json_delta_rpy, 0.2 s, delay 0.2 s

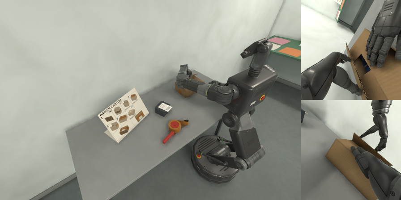R 469 -21 853, 35 17 -92, 86 32 39, 29, tips 55 104 74, 27 143 97, 4 153 102, -18 144 98, -39 123 85. L 616 -6 956, 40 2 -92, -6 100 -1, 96, tips 15 13 123, 19 -97 126, 4 -107 125, -13 -106 121, -29 -105 102. Base. Camera -394 950 1876, 67 -32 -67, -50 -86 -8

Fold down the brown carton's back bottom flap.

{"right": {"grip": 0.28, "index": {"index_x": 0.0, "index_y": -1.0, "index_z": 1.0}, "middle": {"middle_x": -0.1, "middle_y": -0.9, "middle_z": 1.0}, "ring": {"ring_x": 0.1, "ring_y": 1.2, "ring_z": -0.6}}, "left": {"position": {"x": -3.0, "y": -0.9, "z": -5.7}, "rotation": {"roll": -0.5, "pitch": 1.9, "yaw": 0.1}}}
